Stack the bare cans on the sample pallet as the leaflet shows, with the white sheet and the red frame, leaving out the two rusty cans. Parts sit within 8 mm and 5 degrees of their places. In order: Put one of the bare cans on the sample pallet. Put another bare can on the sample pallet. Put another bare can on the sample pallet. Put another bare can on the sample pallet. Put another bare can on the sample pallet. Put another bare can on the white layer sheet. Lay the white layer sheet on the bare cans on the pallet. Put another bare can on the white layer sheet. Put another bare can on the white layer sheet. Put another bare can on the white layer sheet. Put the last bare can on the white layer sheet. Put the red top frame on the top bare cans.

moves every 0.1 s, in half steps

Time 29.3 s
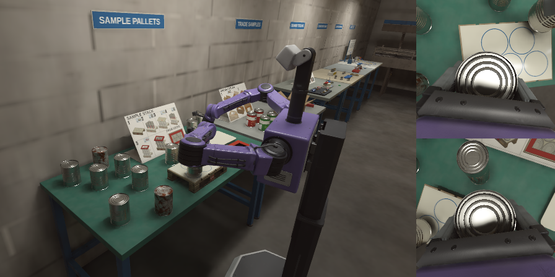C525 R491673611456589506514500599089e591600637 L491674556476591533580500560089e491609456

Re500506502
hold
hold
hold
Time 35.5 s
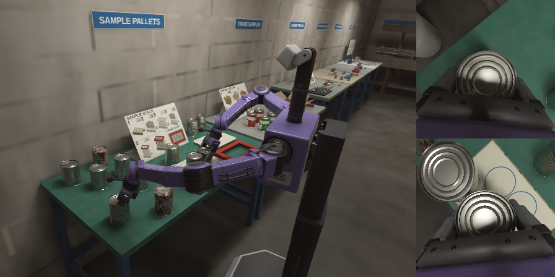C525 R502679572459590484464500593094e584603634 L412697481455589498496500600089e498619432

L500498500500500500490
R506492503 L500490500500500500490
R514474505 L502478500
R525448510 L505462508e505492490
R537426513 L514450523e501488494
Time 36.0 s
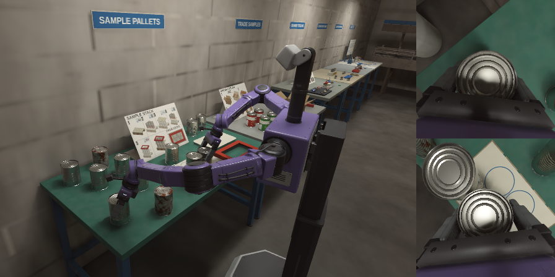C525 R504676572459590484464500593094e587601635 L412695481456590498496500600089e498618431

R542418520500502500500 L526438544500502502500e500488498
R540424526500508500500 L536430565500506502500
R536440543500518500500 L543422580500512500500
R536458569500528500500e570492520 L546418590500518500500
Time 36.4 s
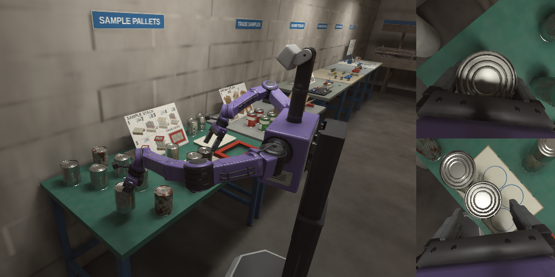C525 R511663577458589485468500595094e596595638 L417684491455589500499500600089e498615431

R536478594500538500500e580508525 L550418595500522500500
R533502605500542502500 L551420599500524500500
R527526607500546502500 L553424603500526500500
R521548602500546502500 L553430607500526500500
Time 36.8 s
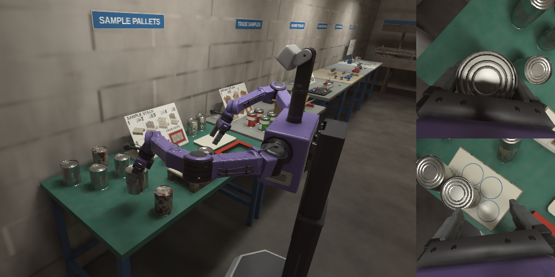C525 R516661593454589495491500600094e610598642 L426671507456590505513500599089e496610435

R518560592500544500500 L555440609502526500500e486478543
R517566580502540500500 L554452611502526500500e486482549
R514558564502532500500 L558466616500528500500e485490555
R510546549502524500500 L562480618500528502500
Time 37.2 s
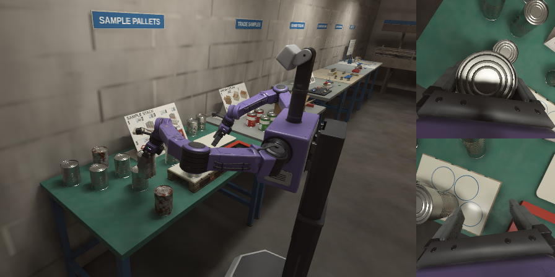C525 R519672608454589507515500599094e615602644 L435662527457590513529500596089e494607444

R507530531500514500500 L566494616500528500500
R505516516 L568502614502526500500
R504506504 L568508612502526500500e490506571
L571514611500526500500
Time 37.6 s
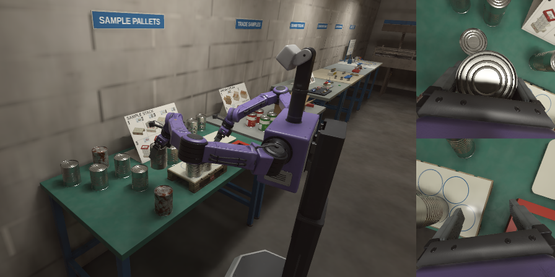C525 R519676612455589509521500598094e616604644 L446663547460589520544500590089e492606456

L575518609500526500500
L577520605500526500500
L581520602502524500500e503508577
L582522596502520500500e506516573
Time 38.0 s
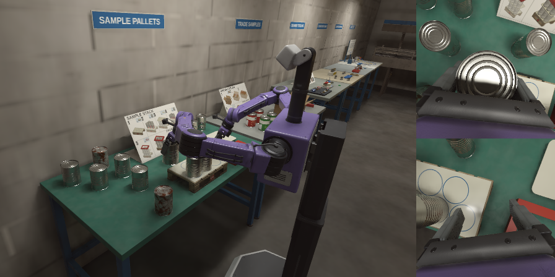C525 R519676612455589510521500598094e616604644 L459667567464590525557500582089e491607470

L581522583502514500500e508518569
L576522567
L566516546
L554514527
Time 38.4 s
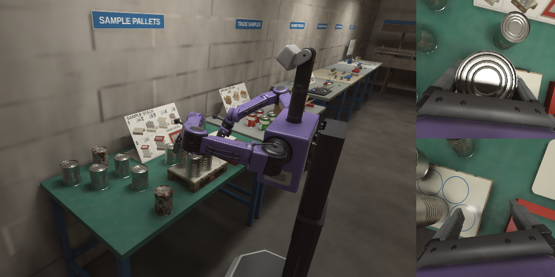C525 R519676612455589509521500598094e616604644 L473671580465589528562500578089e493609481

L537506511
L520502502
hold
hold
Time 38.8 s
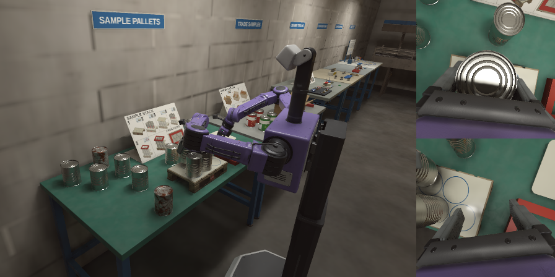C525 R519676612455589509521500598094e616604644 L477673581465589528562500578089e493609483

hold
L509508493
L515520487498500500500
L522528482
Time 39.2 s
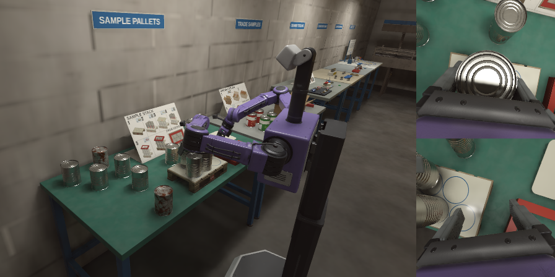C525 R519676612455589509521500598094e616604644 L479675580465590528562500578089e493609483

L520526484
L517520485e497510492
L511512491
L507504495
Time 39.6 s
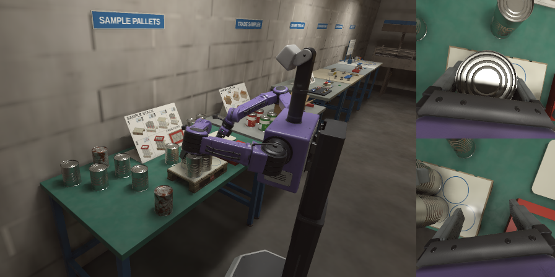C525 R519676612455589509521500598094e616604644 L481679578465590527562500578089e493611481

L502500496
L502500498
L502502498500500500510
L502500500
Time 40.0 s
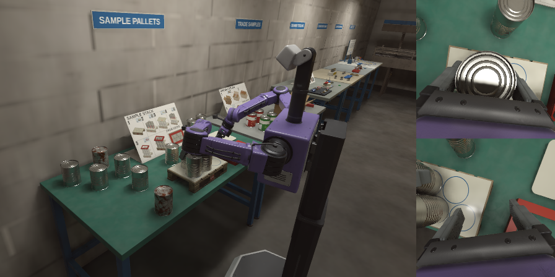C525 R519676612455589509521500598094e616604644 L481680578465590527562500578094e493611481

L502498498
L507482495
L513462487
L526436480e498468476
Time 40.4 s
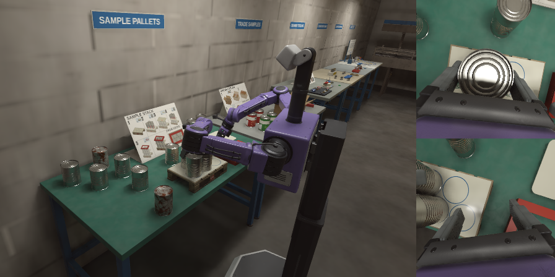C525 R519676612455589509521500598094e616604644 L482677577465590527562500578094e493609480

L531422473
L529422470
L515432467
L490448451
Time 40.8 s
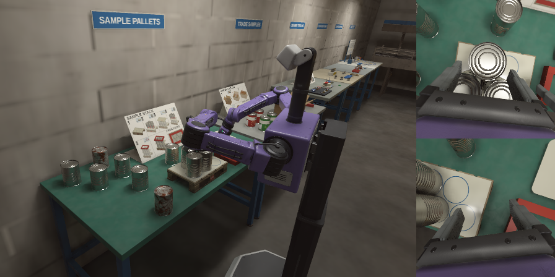C525 R520676612455589509521500598094e616604644 L487663571465590528562500578094e493602475

L464460433500496500500e496486427
L437474412500490500500e496498411
L422484401500484500500e498508405
L413496396500480500500e502512406
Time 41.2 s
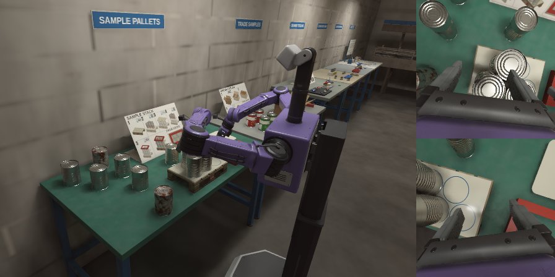C525 R519676612455589509521500598094e616604644 L476658556463589526557500582094e492600461

L413508396500478500500e508512412
L413520398498476500500e509520420
L415526398498474500500
L417530398500474502500
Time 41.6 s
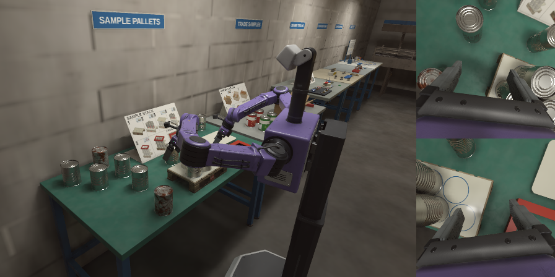C525 R519676612455589509521500598094e616604644 L461661539460589520545500589094e494604446

L417532396500474502500
L419532398500476502500e517526441
L422534401500478500500
L430532411500480502500
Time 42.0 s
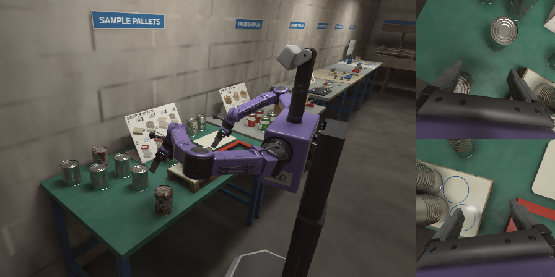C525 R519676612455589509521500598094e616604644 L447667521457589515532499595094e497608435

L441528422500484502500
L453520442500488502500
L468516457500492500500
L480510476
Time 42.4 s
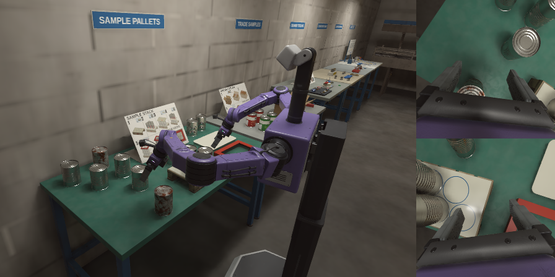C525 R519676612455589510521500598094e616604644 L439671511456589512525500597094e499610429

hold
L498500498
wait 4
L498500502
hold
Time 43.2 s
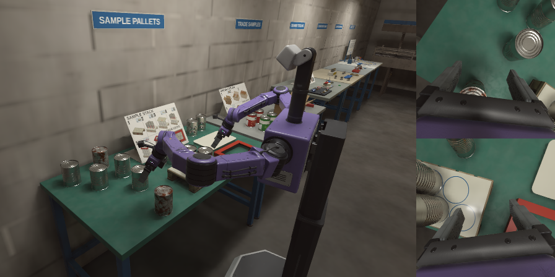C525 R519676612455589510521500598094e616604644 L438671510456589512525500597094e499610429

hold
hold
B501500499
B508500490
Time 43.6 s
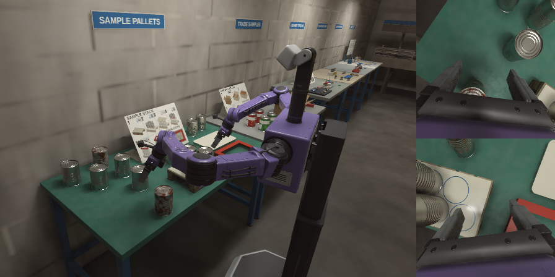C525 R519676612455589510521500598094e616604644 L438671510456589512525500597094e499610429

B521500473
R498502504500502500500 L497502506 B535499453
R495506510 B546498440
R497506510 L495506512 B551497434
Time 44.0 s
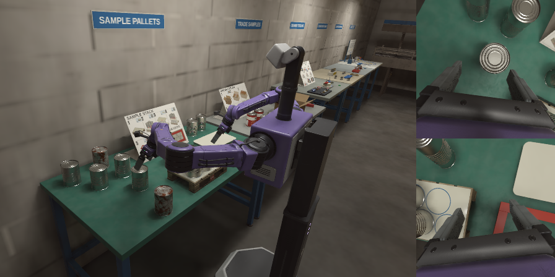C525 R521676630457589516535500594094e620604648 L427671540458589518537500593094e481610448

B549497437
B541498446
B529499464
B514499483
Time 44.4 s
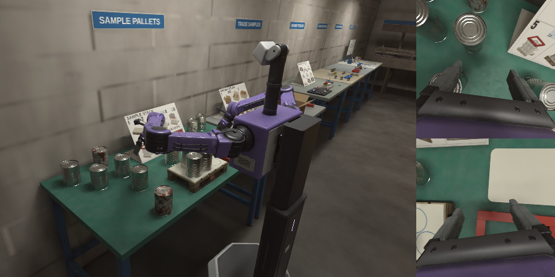C525 R525676649459589521546501589094e627604654 L420672571460589522549500587094e459610477

R501496494 L503496492
R501496492 L503496490
hold
hold
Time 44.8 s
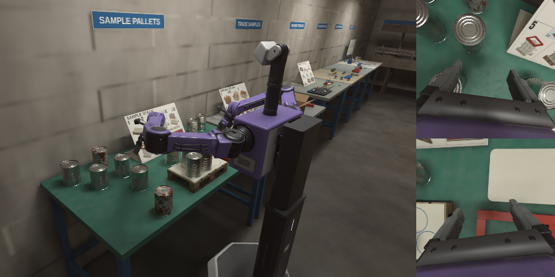C525 R526676648459589522547500588094e627604654 L421671571460589523549500587094e458610478

R498502504 L498502504
hold
hold
hold
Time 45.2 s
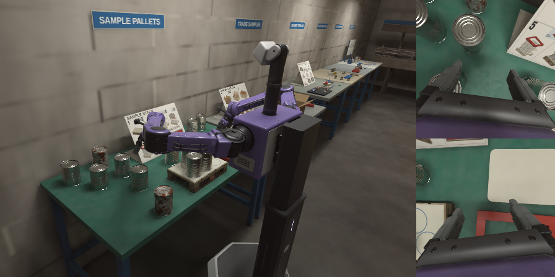C525 R525676649459589522547500588094e627604654 L420671572460589523549500587094e458610478

hold
hold
R483500490 L483502488500498500500 B500500500
R464500477 L464504473500494500500
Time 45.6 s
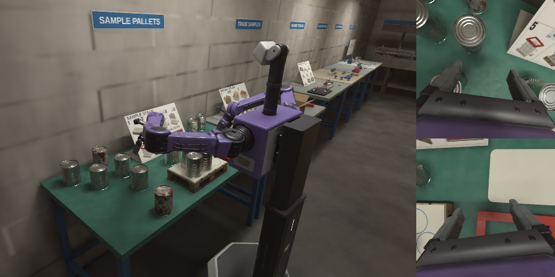C525 R524676648459589522547500588094e626604654 L419671571460589523549500587094e458610477

R435500458 L436506450500488500500
R413500444 L415510436500484500500
R397498435e374480495 L400512425500478500500
R390498430 L393512420500476502500
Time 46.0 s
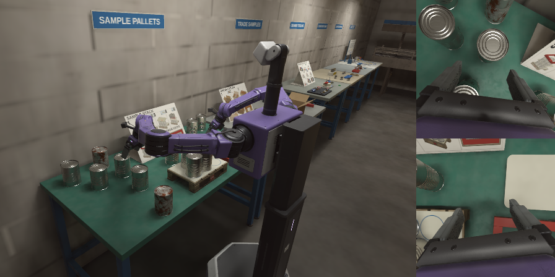C525 R511676640459589522547500588094e608599654 L407673562458589519542500591094e459611473

R388498428 L393512416502474502500e503512484
R386498428 L395510418500476502500e503516488
R386498426 L406510425500478502500e500514496
R386498428 L417508436500482502500
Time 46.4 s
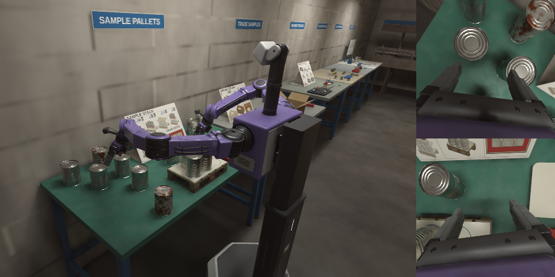C525 R489676626460589522547500588094e585597649 L387675546455589512526500596094e459613472

R388500428e389512442 L436506452
R392498432e399520439 L455504466500494502500
R403498437e413524440 L476500482
R414496446 L489500491
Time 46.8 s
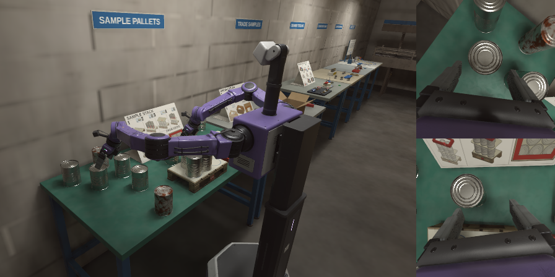C525 R471676614460589522547500588094e567600638 L379676540454588511523500597094e459614472

R435498458
R452498472
R473500486
L502498502
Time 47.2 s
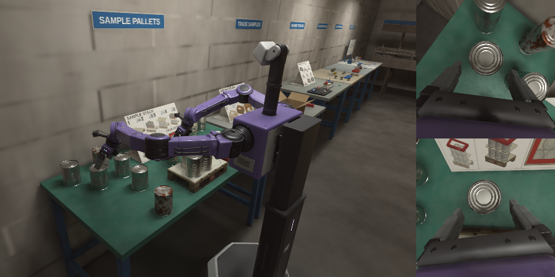C525 R463676609460589522547500588094e558602630 L379676540454588511523500597094e459614472

R498498500
hold
hold
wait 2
R498500502
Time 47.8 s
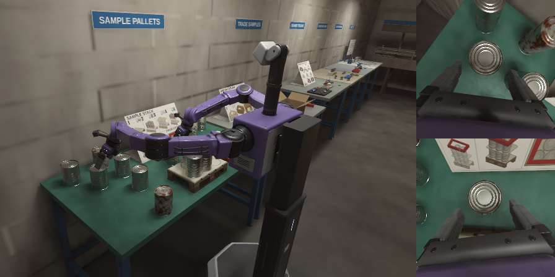C525 R463676609459589522547500588094e558602630 L379676540454588511523500597094e459614472

hold
R498502502
hold
hold
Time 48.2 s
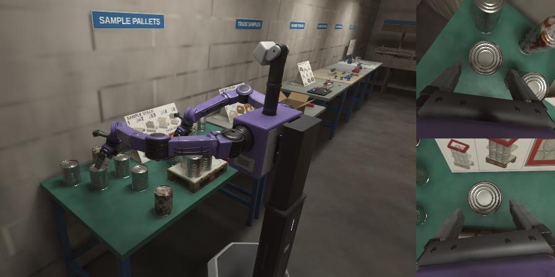C525 R462676609459589522547500588094e558603630 L379676540454588511523500597094e459614472

hold
R494518503 L492518501
R485538507 L482538502
R475564512e479552488 L467564505
